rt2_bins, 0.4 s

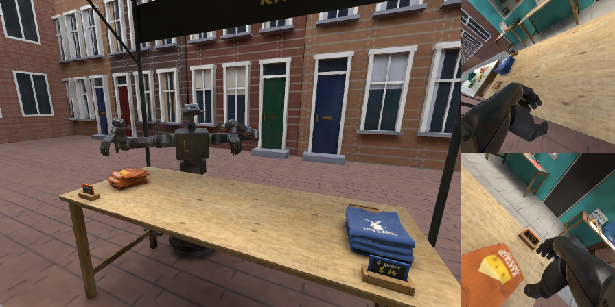R 369 -552 231, 1 -1 -100, 90 -44 1, 70, tips 15 4 124, 21 89 125, 4 89 125, -13 90 122, -28 91 108. L 460 271 213, 0 0 -100, -100 -6 0, 37, tips 15 -21 124, 21 -72 125, 4 -73 125, -13 -73 122, -27 -75 110. Base. Camera 1907 -73 545, -95 21 -22, 22 98 0

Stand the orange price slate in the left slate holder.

0 122 132 129 128 128 128 69 128 128 128 128 128 128 128 128 128 128 128 128 128 128 128 128 128 128 128 128 128 156 128 128 128 128 128 128 128 128 128 128 128 128 128 128 128 128 128 128
